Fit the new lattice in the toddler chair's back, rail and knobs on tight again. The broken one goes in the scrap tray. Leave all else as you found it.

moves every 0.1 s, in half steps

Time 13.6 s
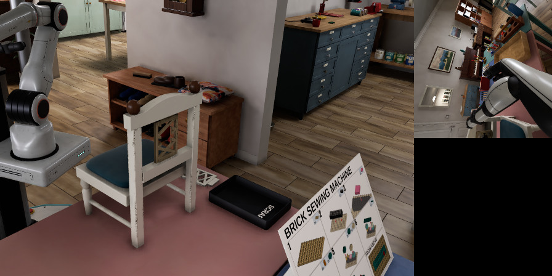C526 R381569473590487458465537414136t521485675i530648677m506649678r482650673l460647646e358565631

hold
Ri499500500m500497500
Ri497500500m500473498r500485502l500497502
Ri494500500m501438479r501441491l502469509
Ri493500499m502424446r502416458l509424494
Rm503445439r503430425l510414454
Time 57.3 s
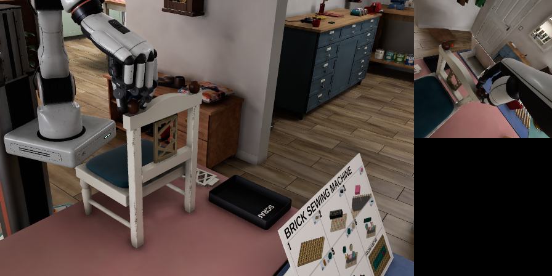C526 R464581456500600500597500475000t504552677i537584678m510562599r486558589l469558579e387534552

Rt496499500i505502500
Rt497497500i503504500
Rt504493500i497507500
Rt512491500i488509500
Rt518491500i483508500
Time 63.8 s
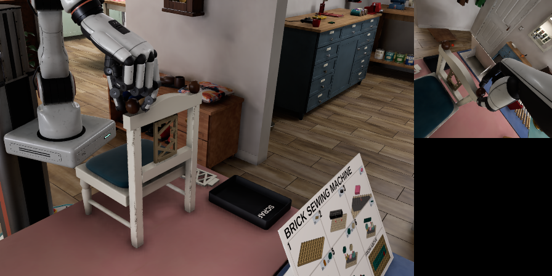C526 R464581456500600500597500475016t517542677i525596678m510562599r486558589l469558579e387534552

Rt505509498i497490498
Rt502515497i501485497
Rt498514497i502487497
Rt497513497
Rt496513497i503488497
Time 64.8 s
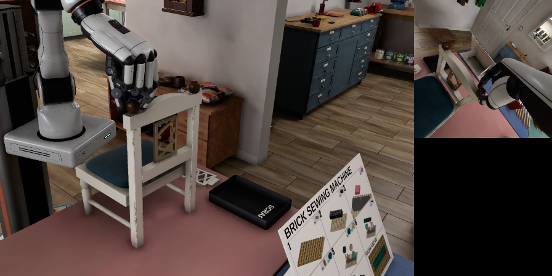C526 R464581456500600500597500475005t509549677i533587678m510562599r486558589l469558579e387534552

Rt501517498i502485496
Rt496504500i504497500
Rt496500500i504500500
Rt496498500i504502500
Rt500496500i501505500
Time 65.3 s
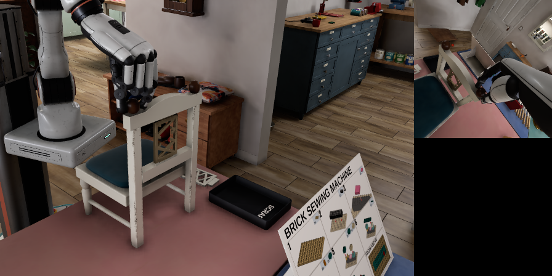C526 R464581456500600500597500475000t501552678i540584678m510563599r486558589l469558579e387534552

Rt507493500i493508500
Rt515491500i486509500
Rt518491499i483507499
Rt513497499i488502499
Rt506505499i494494499
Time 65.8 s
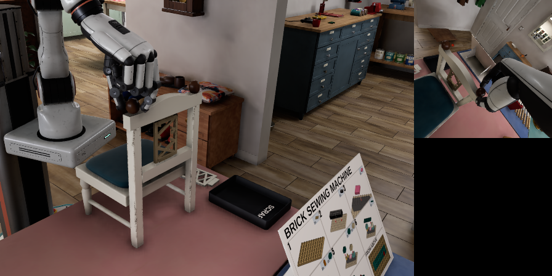C526 R464581456500600500597500475015t518542677i525595678m510563599r486558589l469558579e387534552

Rt502513498i499487498
Rt501515497i501486497
Rt498513497i503487497
Rt497513497i504487497
Rt496514497i505487497
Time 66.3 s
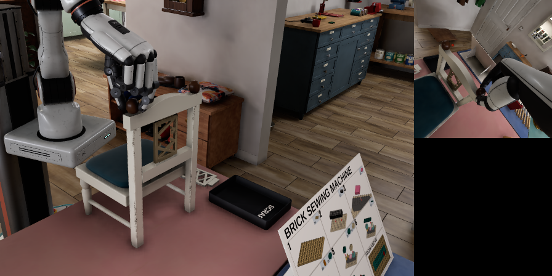C526 R464581456500600500597500475010t520545677i522591677m510562599r486558589l469558579e387534552

Rt496515497i505487497
Rt496516497i506486497
Rt496517497i505485496
Rt497518497i504485496
Rt500518498i502485496
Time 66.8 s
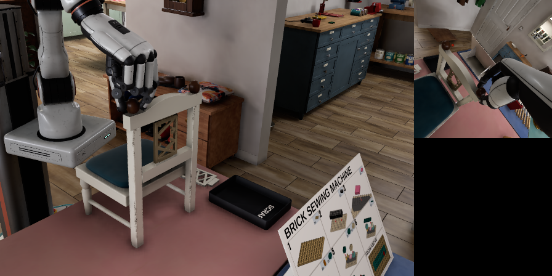C526 R464581456500600500597500475003t507550677i534586678m510562599r486558589l469558579e387534552

hold
Rt497501500i504499500
Rt495498500i505502500
Rt497497500i503503500
Rt503494500i496507500
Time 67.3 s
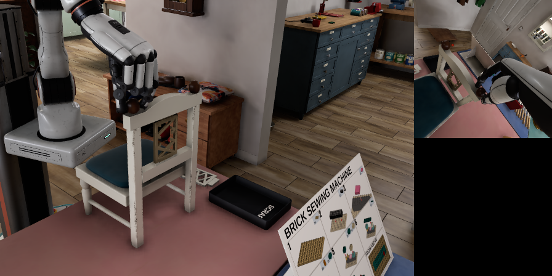C526 R464581456500600500597500475002t500551677i541585678m510562599r486558589l469558579e387534552

Rt512491500i488509500
Rt517491500i483509500
Rt515495499i486504500
Rt509502499i492497499
Rt504510498i498489498
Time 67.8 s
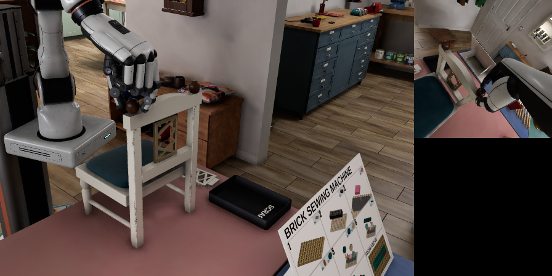C526 R464581456500600500597500475014t520543677i522595678m510562599r486558589l469558579e387534552

Rt502514498i501485498
Rt499513498i502487498
Rt498513497i503488497
Rt497513497i505487497
Rt496514496i506487496
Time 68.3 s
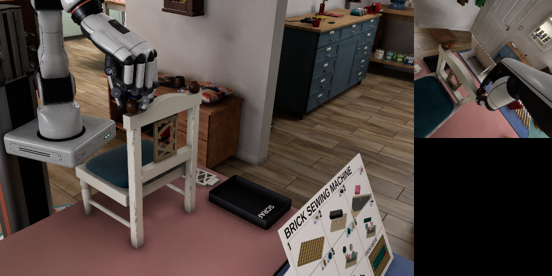C526 R464581456500600500597500475010t518545677i524590678m510562599r486558589l469558579e387534552

Rt496516497i506486497
Rt496517497i505486496
Rt497518498i504485497
Rt499518498i503485496
Rt501517498i501485496
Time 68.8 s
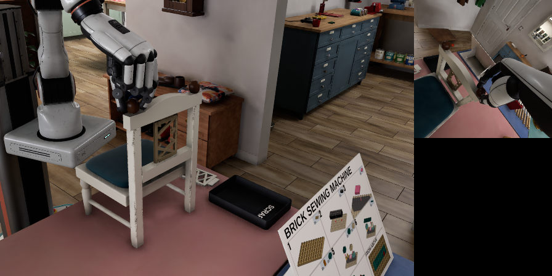C526 R464581456500600500597500475002t506551678i535586678m510562599r486558589l469558579e387534552

Rt496503500i503498500
Rt495499500i504501500
Rt496498500i504502500
Rt501495500i500505500
Rt509493500i492508500
